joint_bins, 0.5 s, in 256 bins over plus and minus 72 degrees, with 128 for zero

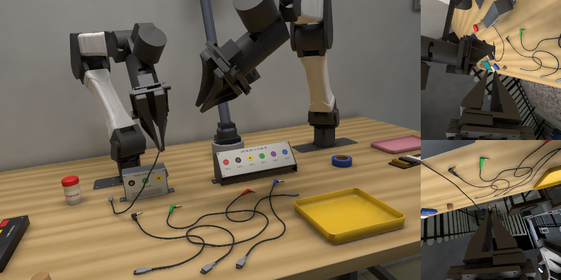R joints 25 -41 133 45 103 21, 276 -224 145, 69 7 -72, -2 100 8, 6. L joints 46 32 56 54 48 15, 311 -135 222, -16 -80 -58, 66 35 -67, 13. Camera 907 -266 329, -93 22 -28, 25 96 -9

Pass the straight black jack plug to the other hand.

119 113 137 114 107 93 6 131 133 127 122 129 132 45
